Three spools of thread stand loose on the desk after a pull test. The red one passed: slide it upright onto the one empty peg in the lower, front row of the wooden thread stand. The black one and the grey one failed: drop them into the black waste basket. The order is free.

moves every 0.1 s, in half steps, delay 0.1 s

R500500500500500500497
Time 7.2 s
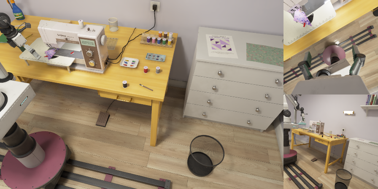C549 R336687491517597518583495445126e288555388

R511500483502506500500
R526500455504516498494
R550500419506530496500
R568498389506542492494
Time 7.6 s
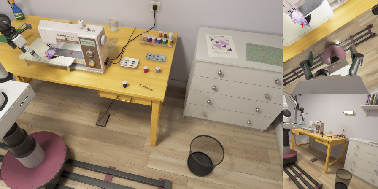C549 R339687487518597518580496441118e286556386

R581498370509554490500
R586498360509560488500
R588500356507564488495
R588500358505566486500
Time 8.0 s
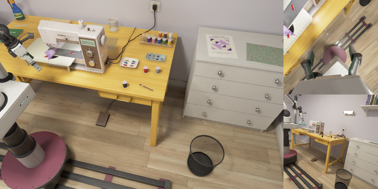C549 R352686466527595517559497420110e269562376

R588498358503566486494
R588498356503566486500
R588498354503566486495
R590498353501566486500
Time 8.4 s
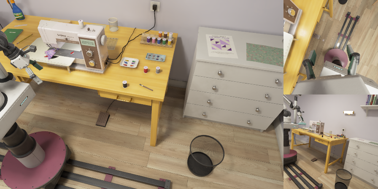C549 R366686442538592507526497404099e251567383

R590498351499564486494
R592498349497560484500
R592498347497556484494
R594496345495552484500
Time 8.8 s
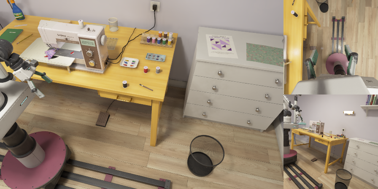C549 R381686418545589494491498400089e252562403

R594496345495550486495
R594496345495546488500
R592498345495542488494
R592498345493536486500
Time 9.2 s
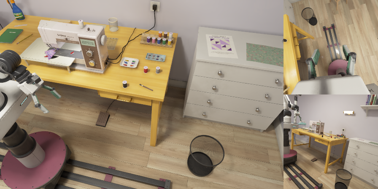C549 R397686393548585480464499407078e272555415

R592498345493534486494
R594498345493530488500
R592498347493528488496
R590498353493524488500
